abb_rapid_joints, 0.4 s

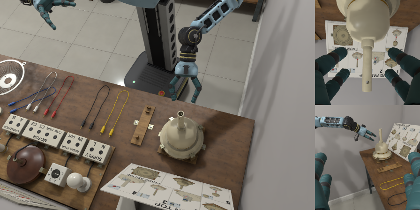R joints 16 37 7 124 118 -74 57, 400 -123 1158, 10 99 -7, 99 -11 -13, 112, tips 19 -66 131, 19 66 131, -19 66 131, -19 -66 131. L joints 53 108 -57 127 55 -47 -30, 483 475 1035, 73 24 -64, -33 95 -1, 56, tips 19 36 131, 19 -36 131, -19 -36 131, -19 36 131. Torso joints 682. Base. Camera 883 670 1852, -36 -29 -89, -47 88 -10
T_ROB_R: MoveAbsJ [16.0,37.4,6.8,123.6,118.1,-74.3,56.9], vmax, fine, tool0;
T_ROB_R: g_MoveTo 111.7;
T_ROB_R: Set_thumb [18.6,-65.9,131.2];
T_ROB_R: Set_index [18.6,65.7,131.2];
T_ROB_R: Set_middle [-18.6,65.7,131.2];
T_ROB_R: Set_ring [-18.6,-65.7,131.2];
T_ROB_L: MoveAbsJ [52.9,107.8,-57.1,126.6,54.9,-47.4,-29.7], vmax, fine, tool0;
T_ROB_L: g_MoveTo 56.4;
T_ROB_L: Set_thumb [18.7,36.3,131.0];
T_ROB_L: Set_index [18.6,-36.3,131.2];
T_ROB_L: Set_middle [-18.6,-36.0,131.2];
T_ROB_L: Set_ring [-18.6,35.8,131.1];
Set_torso [682.3];
Set_base [0.0,0.0,0.0];

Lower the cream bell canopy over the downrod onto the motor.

Stop;
